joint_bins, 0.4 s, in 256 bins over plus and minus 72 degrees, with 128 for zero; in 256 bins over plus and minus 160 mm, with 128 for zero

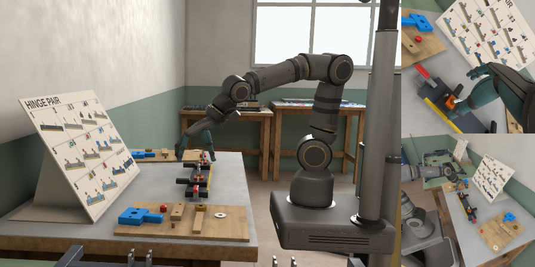R joints 11 -14 35 119 -7 38 26, 413 165 95, -1 0 -100, 100 9 -1, 80, tips 12 -7 104, 20 85 106, 6 86 105. Torso joints 402. Base. Camera 336 1143 327, 7 -98 -17, -100 -7 2

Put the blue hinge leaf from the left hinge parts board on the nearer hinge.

117 167 134 94 130 128 86 255 128 128 128 128 128 128 128 128 128 128 128 128 128
